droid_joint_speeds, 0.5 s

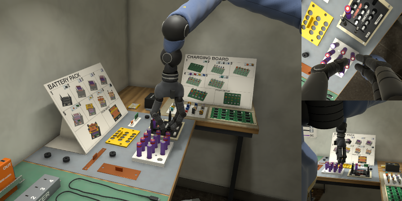R joints 114 40 -122 123 -66 6 -40, 637 -203 908, 1 0 -100, -88 -48 -1, 18, tips 0 -21 177, 15 20 178, -15 20 178. Torso joints 664. Base. Camera 459 615 1320, 27 -90 -35, -96 -30 1

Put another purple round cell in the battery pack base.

[-0.02, -0.01, 0.00, 0.00, 0.01, -0.03, 0.01, 0.88, 0.000, 0.000, 0.000, 0.000, 0.000, 0.000, 0.000, 0.000, 0.000, 0.000, 0.000, 0.000, 0.000]
